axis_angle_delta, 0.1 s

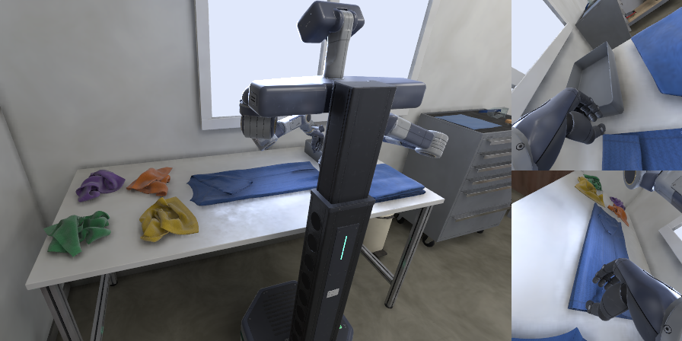R 304 -254 878, 1 2 -100, 26 96 2, 37, tips 15 21 124, 21 72 125, 4 73 125, -13 72 122, -28 75 109. L 500 -290 904, 2 -7 -100, -35 93 -8, 12, tips 15 -34 124, 21 -60 125, 4 -60 126, -12 -61 122, -28 -63 109. Base. Camera -720 511 1491, 83 -31 -46, -33 -94 4

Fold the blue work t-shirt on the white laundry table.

right position: 0.0 0.0 0.0; gripper: 3.7; thumb: 0.0 0.0 0.0; index: 0.0 0.0 0.0; middle: 0.0 0.0 0.0; ring: 0.0 0.0 0.0; little: 0.0 -0.1 0.0
left position: 1.3 1.8 -0.8; rotation: 0.88 0.39 0.29 1.8; gripper: 1.1; thumb: 0.0 0.0 0.0; index: 0.1 0.0 0.0; middle: 0.0 0.0 0.0; ring: 0.0 0.0 0.0
base: 0.0 0.0 0.0
